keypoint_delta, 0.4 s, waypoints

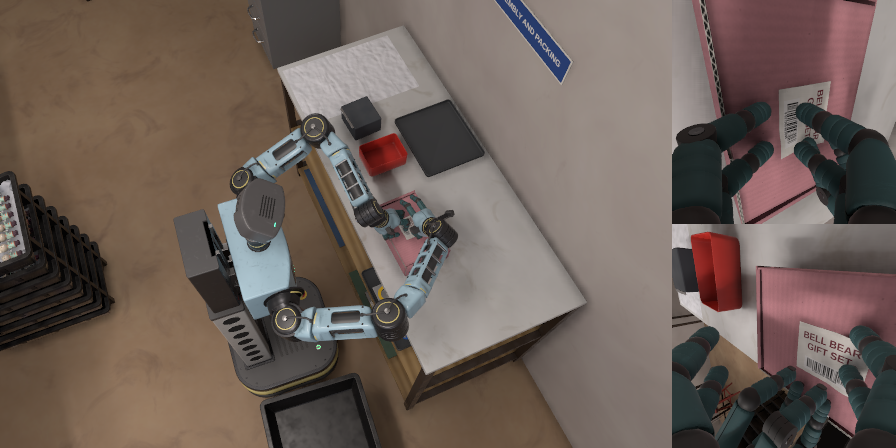R 202 1600 833, -27 71 65, 35 70 -62, 101, tips 19 -58 131, 19 59 131, -19 56 132, -19 -57 131. L 153 1630 808, 47 86 21, 78 -51 35, 18, tips 18 17 131, 19 -18 131, -19 -17 131, -19 17 131. Base. Camera 2519, -3 89 45, 100 3 0

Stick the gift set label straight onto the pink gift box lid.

R501506499501500498497496505t500500501i500500500m500519493r500500500 L468475492496502499503497502t500500500i500501500m500500500r500500500 B500500500
